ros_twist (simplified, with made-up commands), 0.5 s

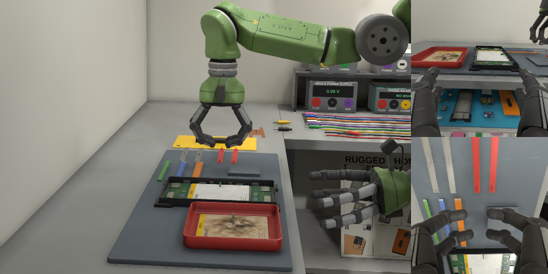R 490 -221 56, 0 1 -100, -100 -1 0, 27, tips 18 -25 131, 18 18 131, -18 17 131, -18 -18 131. L 303 4 27, 99 1 -17, 1 -100 0, 126, tips 18 74 147, 18 -74 147, -18 -74 146, -18 74 147. Base. Camera 428 1026 379, 7 -97 -24, -100 -8 1

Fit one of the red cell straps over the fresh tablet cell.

right_twist: {linear: {x: 0.007, y: -0.159, z: -0.009}, angular: {x: 0.00, y: 0.00, z: 0.00}}
right_gripper: {position: 0.006}
right_thumb: {thumb_x: 0.000, thumb_y: 0.020, thumb_z: -0.005}
right_index: {index_x: 0.000, index_y: -0.020, index_z: -0.010}
right_middle: {middle_x: 0.000, middle_y: -0.020, middle_z: -0.010}
right_ring: {ring_x: 0.000, ring_y: 0.019, ring_z: -0.010}
left_twist: {linear: {x: 0.000, y: 0.000, z: 0.000}, angular: {x: 0.00, y: 0.00, z: 0.00}}
left_gripper: {position: 0.126}
left_thumb: {thumb_x: 0.000, thumb_y: 0.000, thumb_z: 0.000}
left_index: {index_x: 0.000, index_y: 0.000, index_z: 0.000}
left_middle: {middle_x: 0.000, middle_y: 0.000, middle_z: 0.000}
left_ring: {ring_x: 0.000, ring_y: 0.000, ring_z: 0.000}
cmd_vel: {linear: {x: 0.000, y: 0.000}, angular: {z: 0.000}}
